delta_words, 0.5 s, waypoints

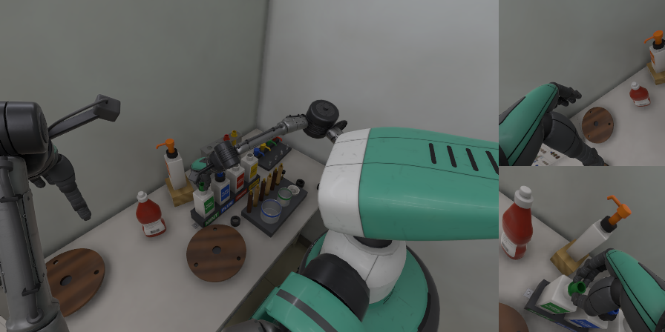R -121 603 527, -1 100 0, -74 0 67, 13, tips 15 32 124, 24 60 126, 6 60 125, -10 43 56, -22 42 51. L -288 328 254, 1 100 1, 74 0 -67, 96, tips 15 12 123, 21 -106 124, 4 -106 125, -13 -107 122, -28 -104 102. Base. Camera 800, 5 69 72, 100 -7 0

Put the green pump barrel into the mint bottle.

R up 1 open 7t500496500i500504500m500504500r500500500l501499501 L right 0 B500500500
